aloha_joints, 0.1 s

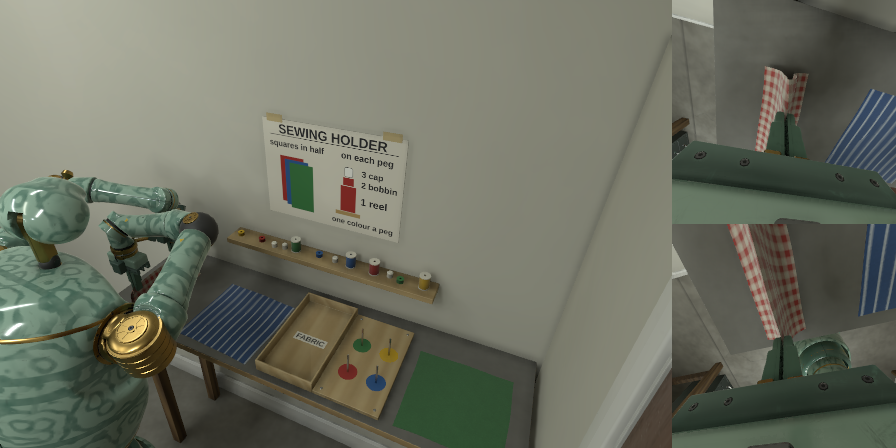R joints 115 -14 -101 88 -105 92 -108, 367 145 906, 1 -1 -100, 2 -100 1, 2. L joints 115 33 -107 96 128 -95 92, 533 152 906, 0 0 -100, 3 -100 0, 2. Torso joints 236. Base. Camera -248 -828 1749, 76 38 -53, 45 -89 1
[2.002, 0.569, -1.862, 1.681, 2.227, -1.651, 1.597, 0.02, 2.010, -0.252, -1.757, 1.542, -1.831, 1.613, -1.893, 0.02, 0.236, 0.000, 0.000, 0.000]

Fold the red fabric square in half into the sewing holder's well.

[2.046, 0.567, -1.856, 1.674, 2.285, -1.691, 1.603, 0.01, 2.053, -0.248, -1.727, 1.536, -1.802, 1.647, -1.918, 0.01, 0.236, 0.000, 0.000, 0.000]
